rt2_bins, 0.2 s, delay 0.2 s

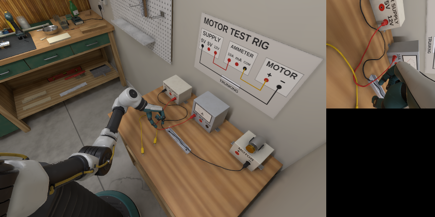R 470 -397 66, -50 -32 -81, 65 -76 -10, 15, tips 15 26 124, 15 69 125, 7 43 74, -10 40 66, -22 39 60. Base. Camera -12 -478 767, 64 7 -76, 8 -100 -3

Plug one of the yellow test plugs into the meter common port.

0 114 132 125 131 128 100 215 128 128 128 128 128 128 128 128 128 128 128 128 128 128 128 128 128 128
